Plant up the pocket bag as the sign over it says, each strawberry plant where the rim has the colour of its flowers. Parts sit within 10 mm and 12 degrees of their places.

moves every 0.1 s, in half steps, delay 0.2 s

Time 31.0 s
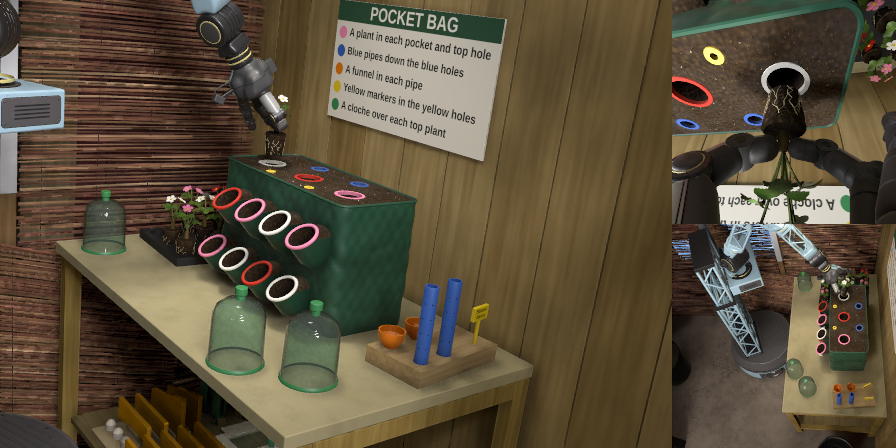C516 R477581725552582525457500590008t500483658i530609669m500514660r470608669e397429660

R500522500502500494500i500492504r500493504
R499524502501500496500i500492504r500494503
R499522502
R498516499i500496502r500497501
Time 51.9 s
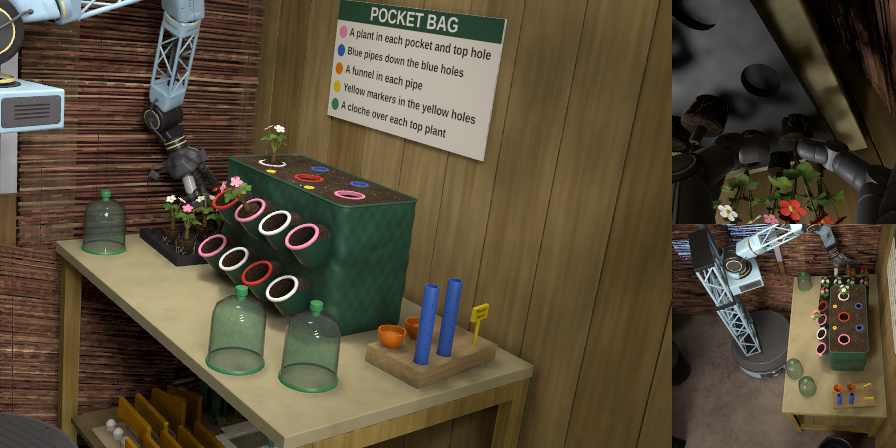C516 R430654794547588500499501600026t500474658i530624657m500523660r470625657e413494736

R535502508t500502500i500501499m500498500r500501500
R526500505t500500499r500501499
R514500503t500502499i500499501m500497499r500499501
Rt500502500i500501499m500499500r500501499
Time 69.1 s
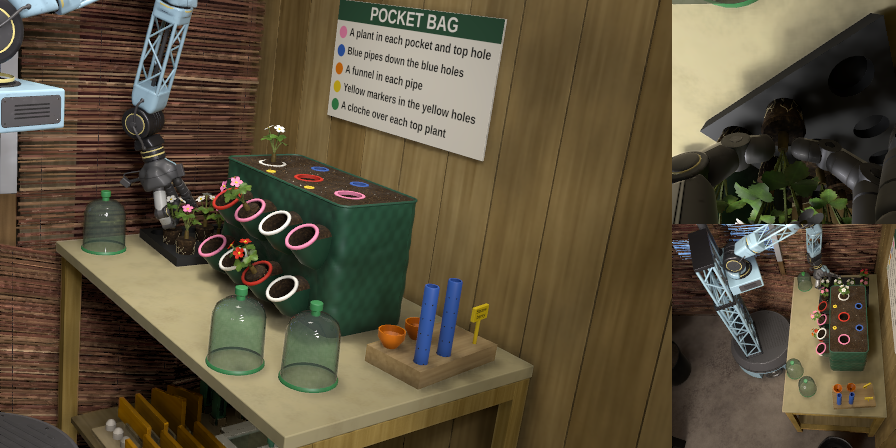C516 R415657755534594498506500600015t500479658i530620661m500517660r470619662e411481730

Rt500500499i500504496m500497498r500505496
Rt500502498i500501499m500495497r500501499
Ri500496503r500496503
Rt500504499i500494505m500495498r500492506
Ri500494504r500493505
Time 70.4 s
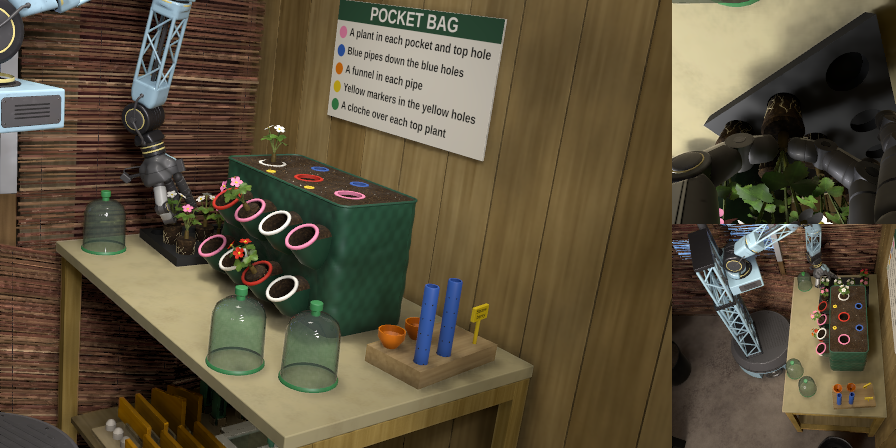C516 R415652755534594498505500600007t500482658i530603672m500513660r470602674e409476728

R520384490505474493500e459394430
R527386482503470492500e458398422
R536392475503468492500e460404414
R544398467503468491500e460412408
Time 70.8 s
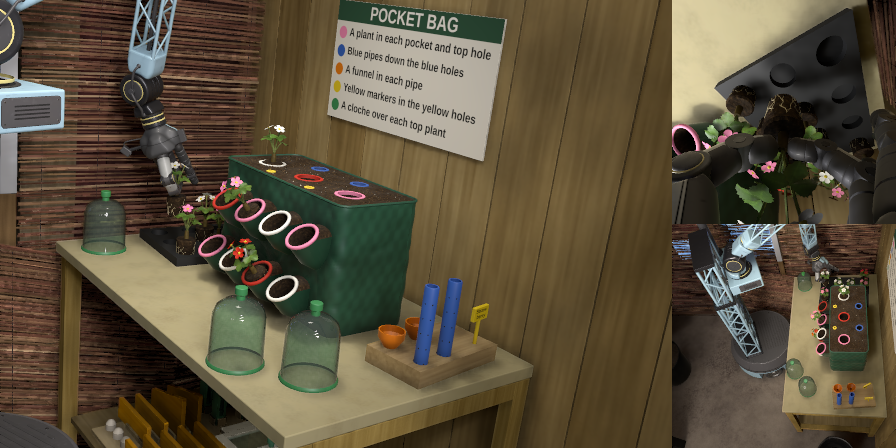C516 R416631755537593506492497600007t500482658i530600675m500513660r470602674e402457717

R547400462503468491500e460420403
R551404457504468489500
R552406455502468488500
R553410451502468488500
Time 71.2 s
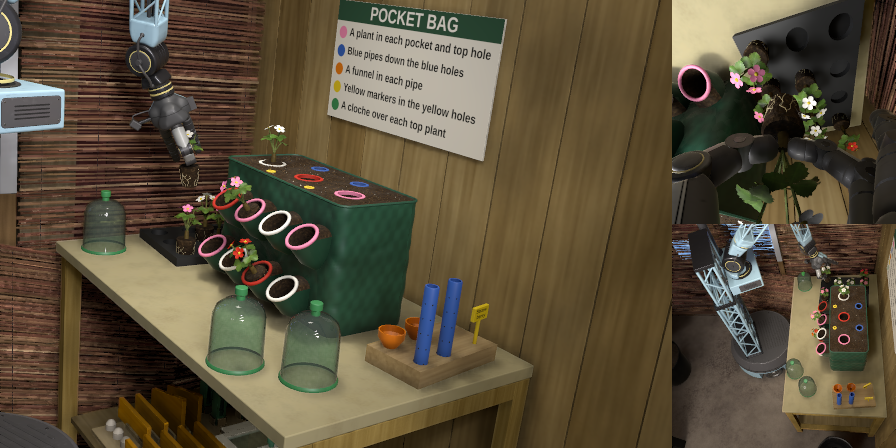C516 R424610749540590517469496595007t500482658i530599675m500513660r470602674e393438698

R553418453502468488500
R551432452501472490500e465462420
R548444455501474490500e468472434
R541458461501476492500e482480443
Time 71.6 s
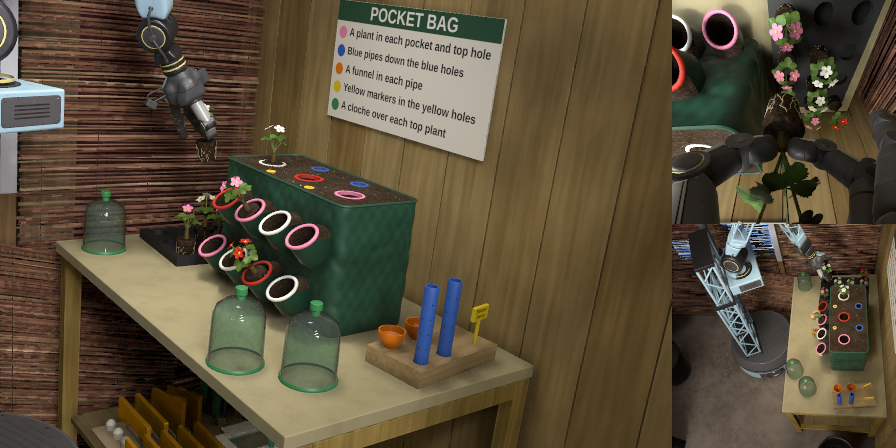C516 R435591739542586528448498585007t500482658i530599675m500513660r470602674e384426678

R537472460501480492500e497490448
R539480463501482492500
R537482462501482492500
R533484461501482492500e512500447
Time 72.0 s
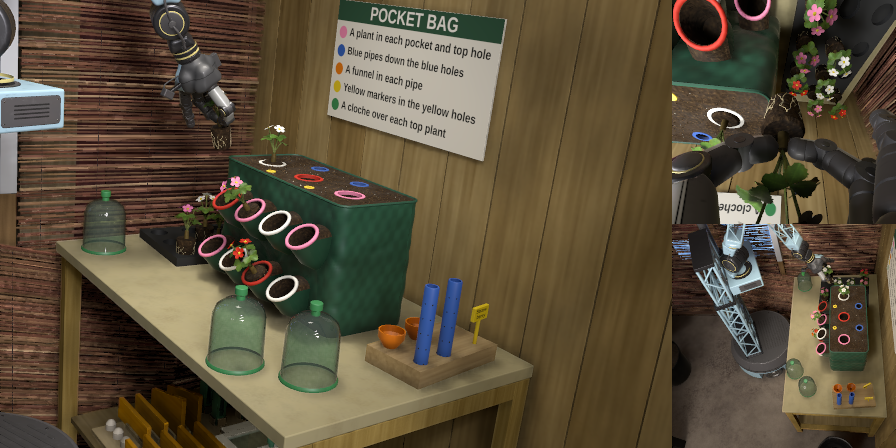C516 R443582731542583536434501575007t500482658i530599675m500513660r470602674e380421666

R532490456499482491500e515502452
R530496456499482491500e517504451
R531496454501482492500e519506447
R529498447501480492500e518508443
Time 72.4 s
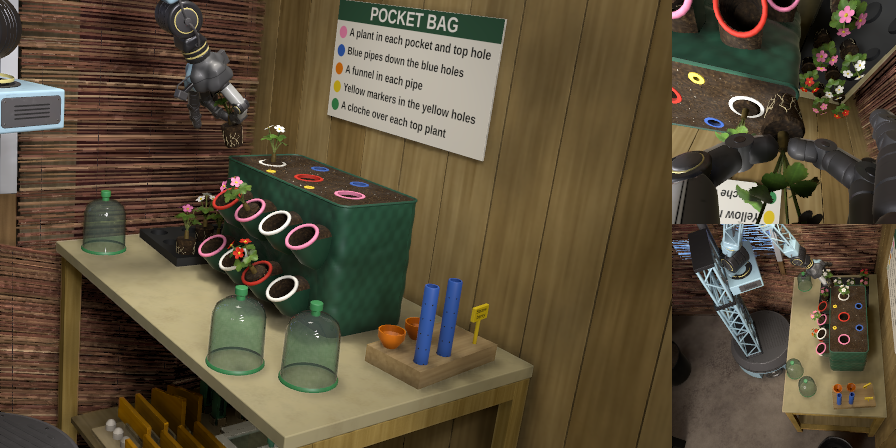C516 R450579723542581541425506566007t500482658i530599675m500513660r470602674e382421655

R529498442500478489500e517510438
R528500438498476487500e516510438
R528502433498476487500e514510443
R526504431498476489500e510512446
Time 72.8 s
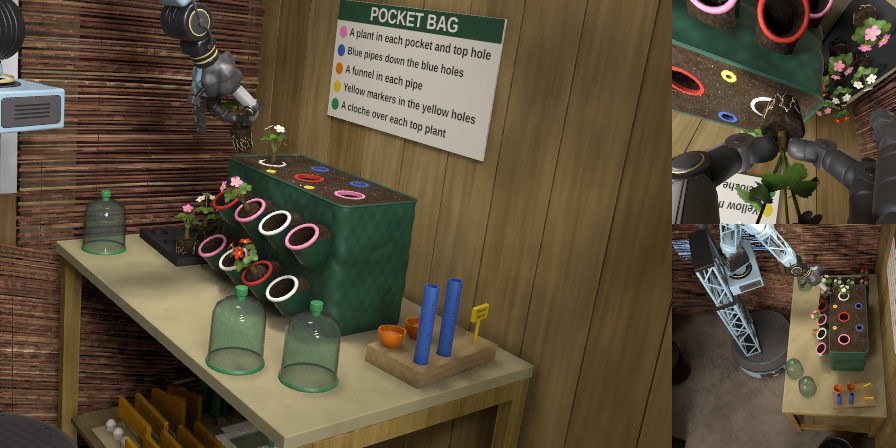C516 R456579712541579546417511555007t500482658i530599675m500513660r470602674e386423644

R525504430498474489500
R525506422496472486500
R529506413498470482500
R531510407496468482500
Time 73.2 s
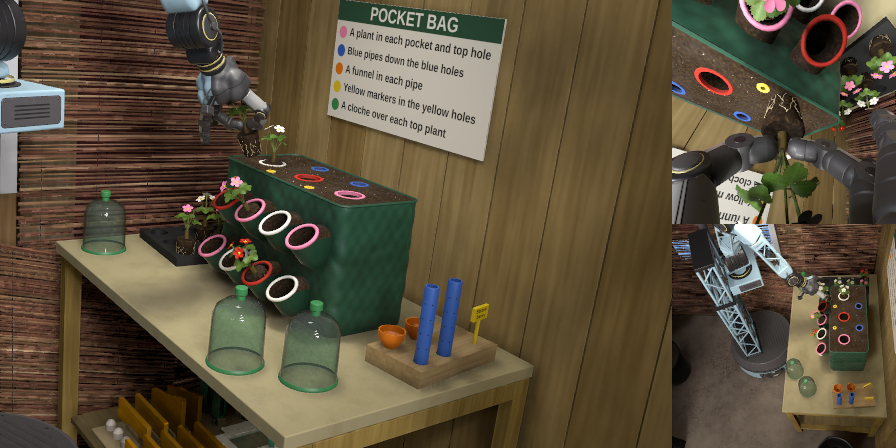C516 R461579698539576552410519540007t500482658i530599675m500513660r470602674e388425631

R530514402494466481500
R530524402493464478500
R526534403493464478500
R520550412493466478500e543542456
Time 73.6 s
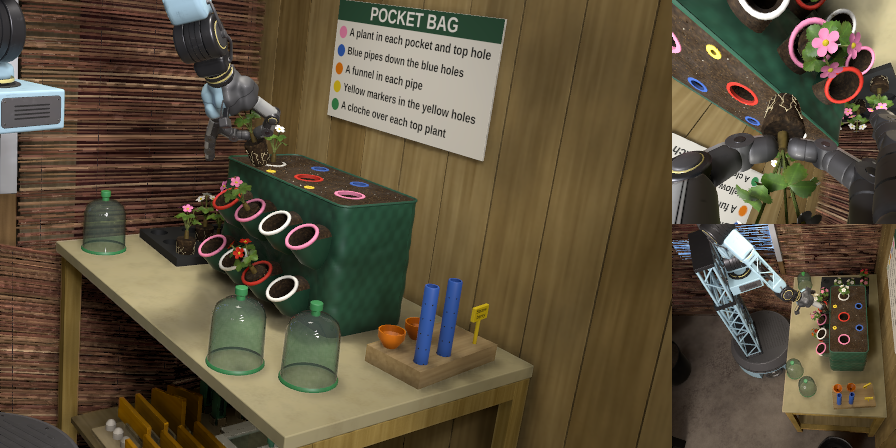C516 R467581680536573558407532518007t500482658i530599675m500513660r470602674e390430617

R517564421491468478500
R513572439490470480500
R511570451491476482500
R508556465494482487500
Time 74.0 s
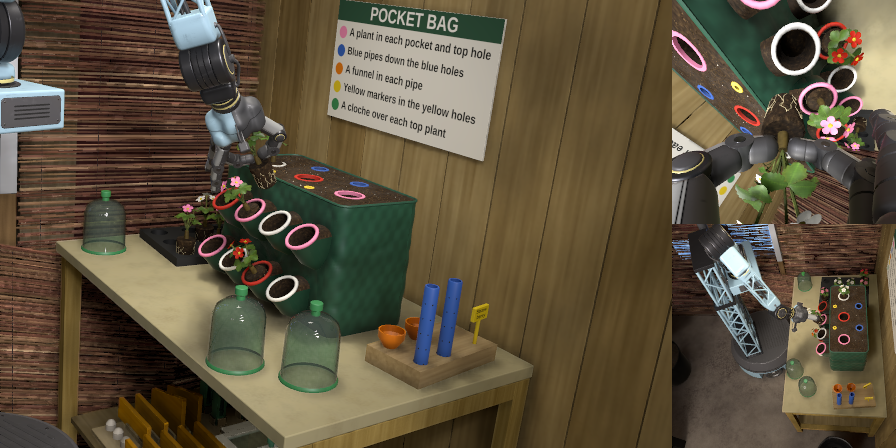C516 R471590662532571562412546493007t500482658i530599675m500513660r470602674e398438606

R507538479496488492500
R503522491497494497500
hold
hold
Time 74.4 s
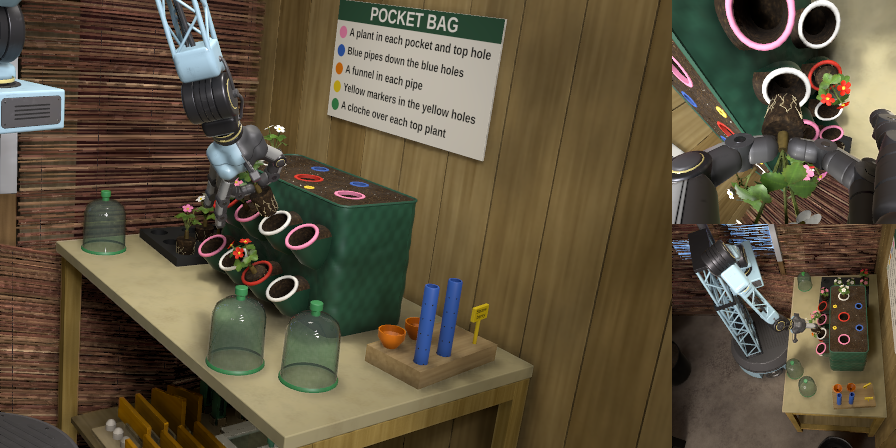C516 R473602654530571564419554478007t500482658i530599675m500513660r470602674e406448597

hold
hold
R503506503
R506512506
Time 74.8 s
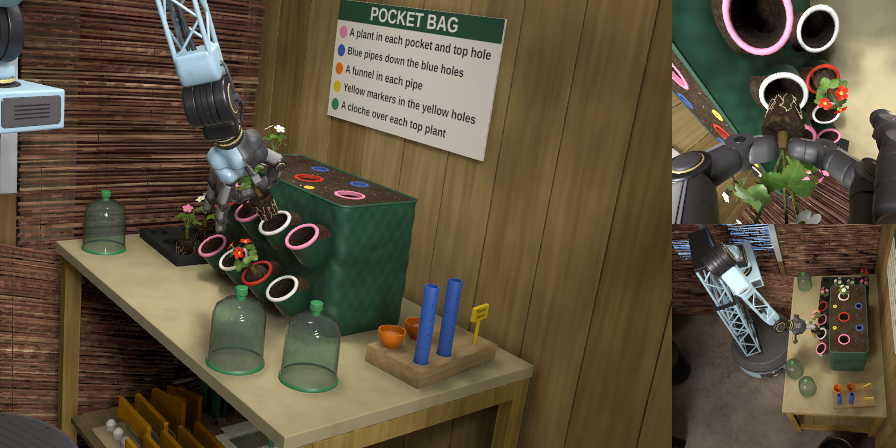C516 R473604653530571564419554477007t500482658i530599675m500513660r470602674e406449597

R510516508
R510518508
R510518508
R508514507
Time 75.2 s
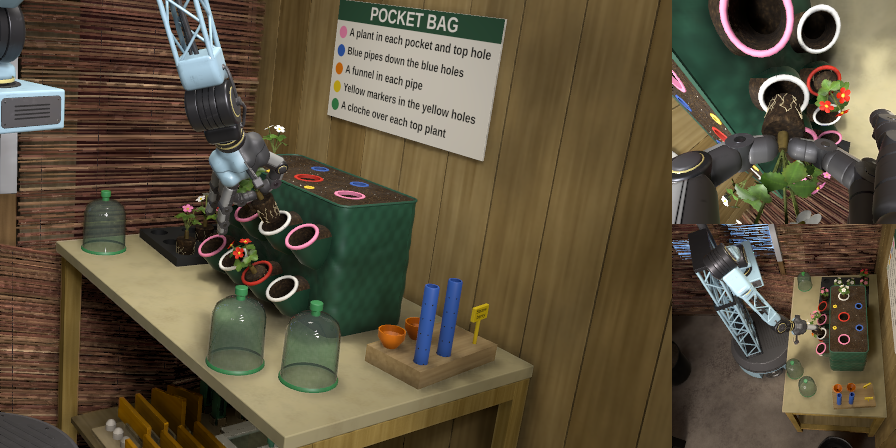C516 R475606654530571564419554478007t500482658i530599675m500513660r470602674e408451597

R505508504
hold
hold
hold
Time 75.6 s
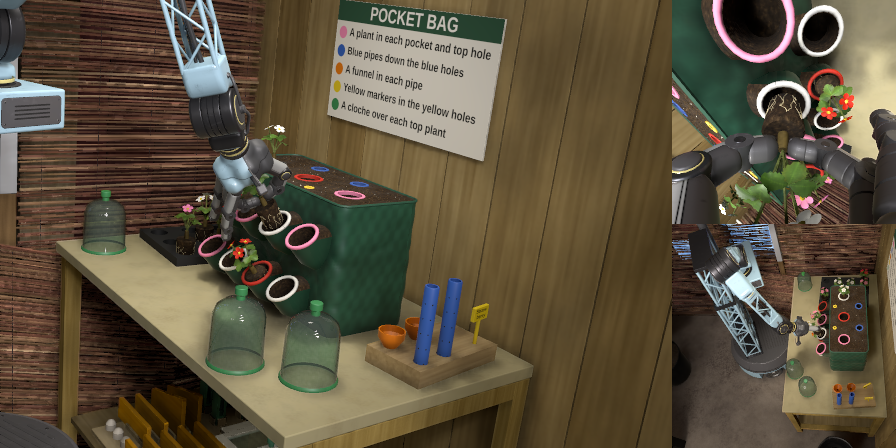C516 R476609656530571564419554477007t500482658i530599675m500513660r470602674e411454596

R506510506e508516488
R513524511e520528486
R520536516e530540487
R521540518500498500500m500496499r500505497
R517532517t500501500m500499500r500502499
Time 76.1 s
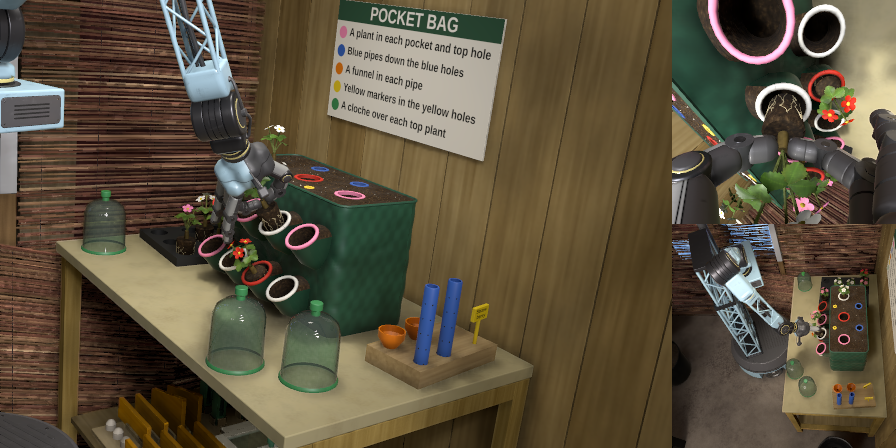C516 R477610656530571564419554477007t500482658i530599675m500513660r470602674e413456594

R514524509t500499500m500500499r500500501
R508512503m500500499
R502504501t500499499m500501499
Rt500498500
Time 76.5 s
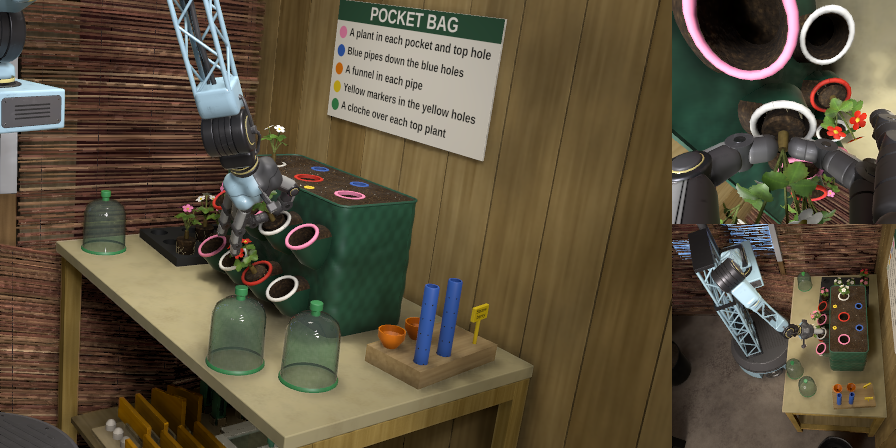C516 R481618660529571564419554477009t500482658i530599675m500514660r470603673e418463593

Rt500496500i500505497m500504500r500505497
Rt500493500i500511493m500509500r500511493
Ri500514491r500512492
Ri500515490r500509494
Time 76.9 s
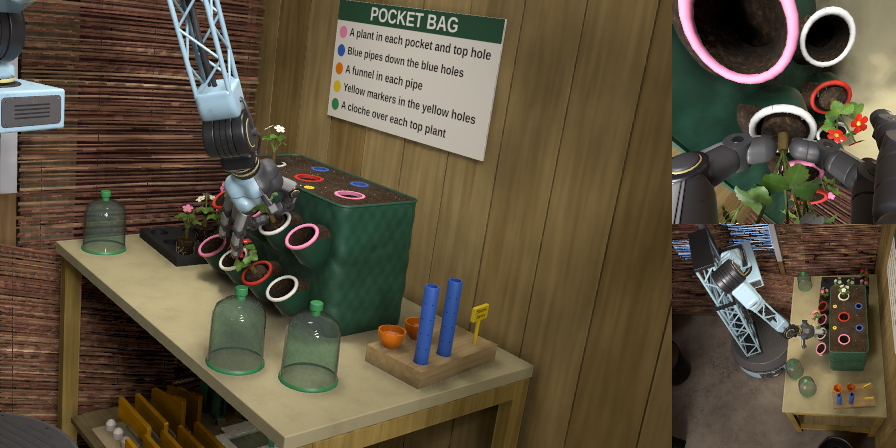C516 R481618660529571564419554477011t500480658i530600675m500515660r470602674e419464593

Ri500514490r500507495
Ri500510492r500505496
Rr500505496
Ri500503497r500507494
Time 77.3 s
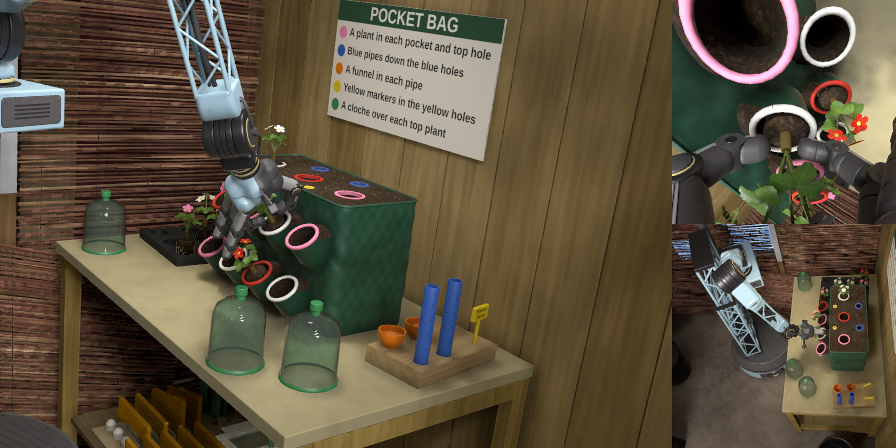C516 R482618660529571564419554477026t500474657i530619662m500524660r470614666e419464593

R501500496i500502498r500507494
R506502483
R511502468i500504497
R515500452
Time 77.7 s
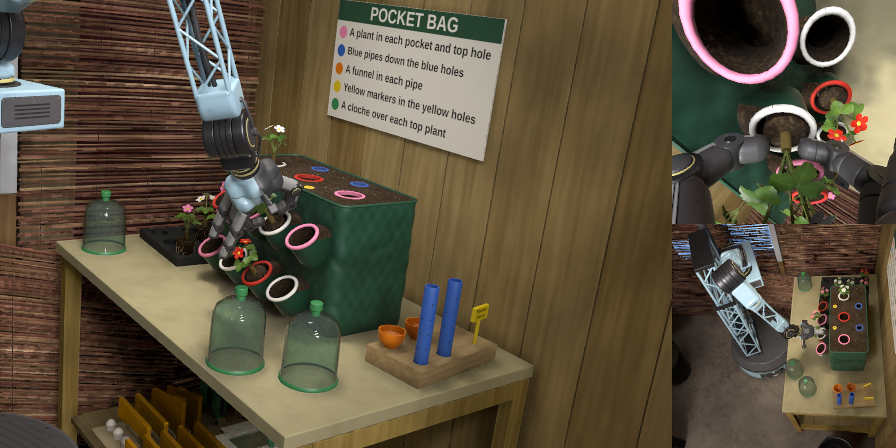C516 R482618660529571564419554477027t500474657i530622659m500524660r470622659e419464593

R514494443i500502498
R504486440501504503500
R492476444504510508500
R479464452507520515500
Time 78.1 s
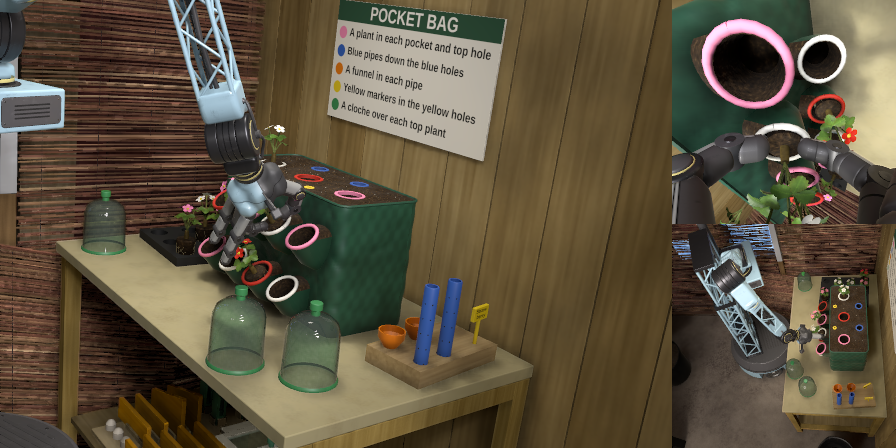C516 R484618652529571564419554477027t500474658i530625657m500524660r470624657e418463593

R468458459509528522500e461454509
R459454473511536529500e458448517
R458452487513542534500
R464452506515544535500
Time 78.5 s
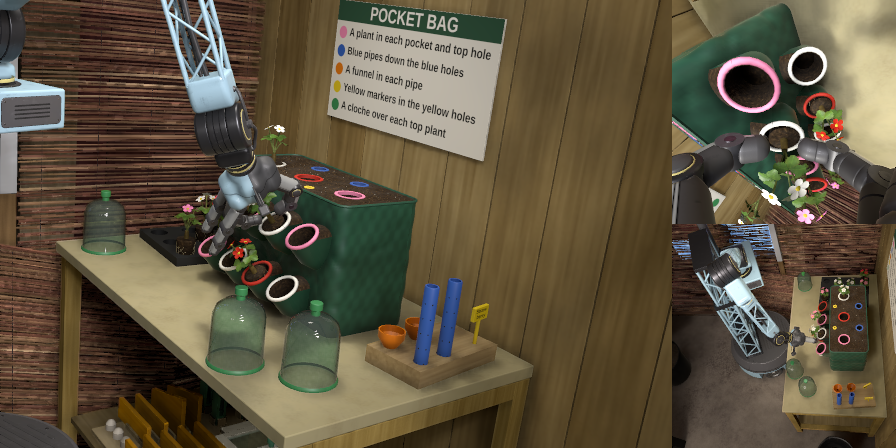C516 R480612641530571563412546490027t500474658i530625657m500524660r470624657e412457594

R469456521515544535500
R474460533515542535500
R478464543513544534500
R482470551513544534500
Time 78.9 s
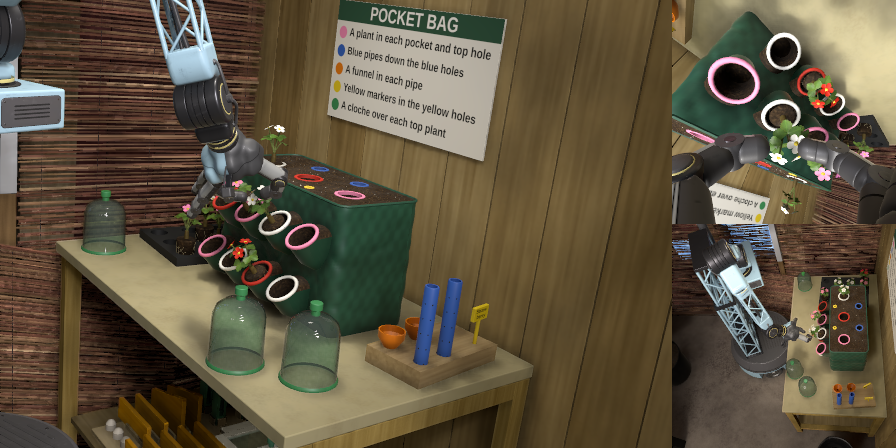C516 R473602641533572561405524523027t500474658i530625657m500524660r470624657e405446601

R485474556514544532500e479468541
R486476559517544531500
R487478561515544531500
R488480564515544531500
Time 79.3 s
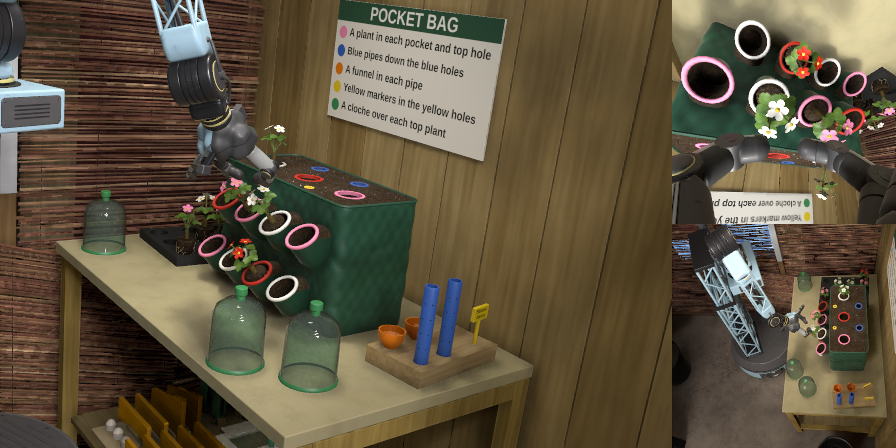C516 R469596649534574558413501549027t500474658i530625657m500524660r470624657e400438611

R490482564515544531500
R489482562515546529500
R488482564515546529500
R489482566516546527500
